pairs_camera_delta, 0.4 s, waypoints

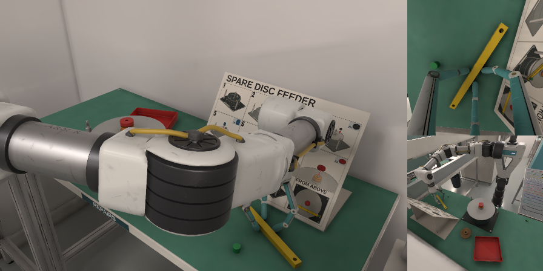R 150 213 841, -1 86 51, 88 -23 41, 36, tips 0 -24 200, 22 12 199, -21 13 199. Base. Camera 627, 0 -86 -51

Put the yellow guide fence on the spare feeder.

position x=+0 y=+4 z=+2 rotation rx=+0.1 ry=+0.0 rz=-0.1 grip=-13 thumb thumb_x=+0 thumb_y=+6 thumb_z=+0 index index_x=-8 index_y=-4 index_z=-1 middle middle_x=+7 middle_y=-4 middle_z=+0 | base forward=+0 left=+0 turn_left=+0.0
